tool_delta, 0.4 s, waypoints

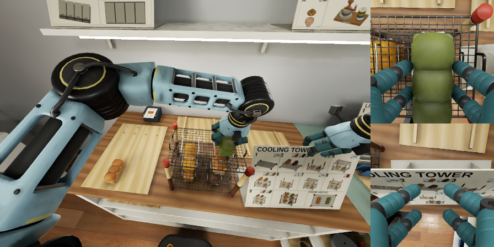R 445 355 244, 1 97 24, 100 0 -1, 26, tips 18 -21 131, 19 21 131, -19 21 131, -19 -22 131. L 149 356 290, 3 96 28, 99 0 -11, 45, tips 18 31 130, 19 -30 131, -19 -30 130, -19 31 131. Base. Head 6 44. Camera 1517, 0 69 72, 100 0 0

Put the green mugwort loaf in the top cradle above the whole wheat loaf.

R500499500500501500500t500500500i500500500m500500500r500500500 L497500512500500500485t500498500i500503499m500503500r500497500 B500500500 E500500
